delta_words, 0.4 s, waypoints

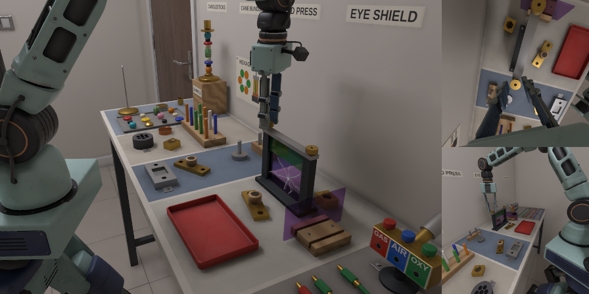R 117 281 793, 0 100 0, -56 0 -83, 36. Base. Camera 461, -1 41 91, 100 1 0

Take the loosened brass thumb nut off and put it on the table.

R cw 55 B500500500
